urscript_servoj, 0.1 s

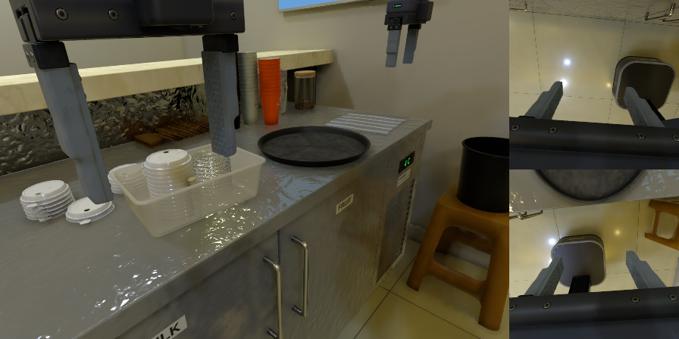R joints -17 21 -5 94 -19 70 19, 459 -181 268, 2 0 -100, -1 -100 0, 84. L joints 25 6 -9 95 -16 68 -30, 351 474 257, 2 0 -100, 0 -100 0, 83. Torso joints 533. Camera 175 559 324, 67 -62 -40, -70 -71 -6
servoj([-0.2972, 0.3601, -0.0959, 1.6346, -0.3300, 1.2181, 0.3343]) # right
rq_move(59) # right
servoj([0.4361, 0.1057, -0.1647, 1.6528, -0.2766, 1.1811, -0.5270]) # left
rq_move(63) # left
set_torso([0.533])

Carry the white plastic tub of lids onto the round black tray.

servoj([-0.3603, 0.4404, -0.0815, 1.6120, -0.3434, 1.1359, 0.4490]) # right
rq_move(152) # right
servoj([0.4180, 0.1934, -0.1437, 1.5895, -0.2292, 1.1360, -0.5082]) # left
rq_move(155) # left
